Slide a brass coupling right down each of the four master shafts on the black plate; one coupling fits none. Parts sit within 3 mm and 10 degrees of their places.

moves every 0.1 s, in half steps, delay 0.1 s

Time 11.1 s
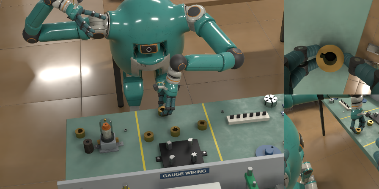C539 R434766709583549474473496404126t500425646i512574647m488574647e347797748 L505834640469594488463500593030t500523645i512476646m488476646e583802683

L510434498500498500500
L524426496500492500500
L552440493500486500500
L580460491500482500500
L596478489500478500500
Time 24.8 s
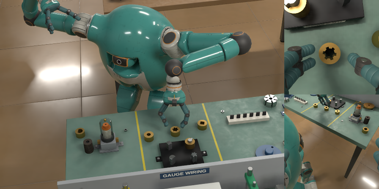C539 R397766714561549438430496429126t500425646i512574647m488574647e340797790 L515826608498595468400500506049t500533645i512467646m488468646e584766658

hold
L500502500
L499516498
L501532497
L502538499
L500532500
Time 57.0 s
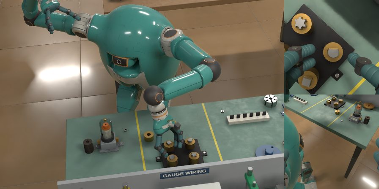C539 R397766714561549438430496429126t500425646i512574647m488574647e340797790 L511817565524595481432503427049t500533645i512468647m488467647e550774627

L504440529
L503458523e507476510
L500478513e503484505
Le502492504
hold
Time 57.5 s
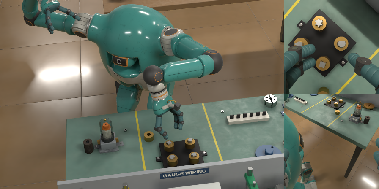C539 R397766714561549438430496429126t500425646i512574647m488574647e340797790 L512802572524595481432503427049t500533645i512467647m488467647e552768629

hold
hold
hold
hold
hold
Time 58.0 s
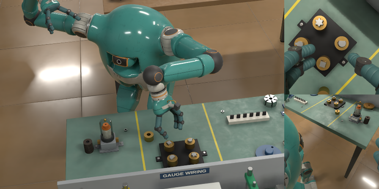C539 R397766714561549438430496429126t500425646i512574647m488574647e340797790 L512802572524595481432503427049t500533645i512467647m488467647e552767629

hold
hold
hold
hold
hold
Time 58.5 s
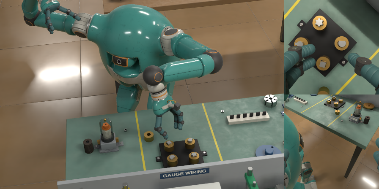C539 R397766714561549438430496429126t500425646i512574647m488574647e340797790 L512802572524595481432503427049t500533645i512467647m488467647e552767629

done
